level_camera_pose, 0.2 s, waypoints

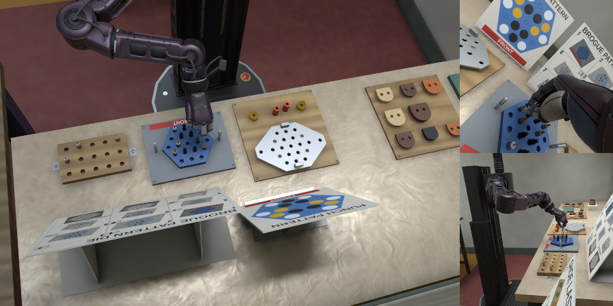R 23 1009 538, 2 100 -9, 24 -9 -97, 0, tips 13 34 104, 20 46 105, 4 47 105, -8 35 47, -18 35 43. Base. Camera 1908, 8 90 42, 100 -9 0
R506752384502600491524491403000t500500500i500500500m500500500r500500500l500500500 B500500500

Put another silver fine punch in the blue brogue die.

R508758385502600491525491404000t502511496i499494498m500494497l500499501
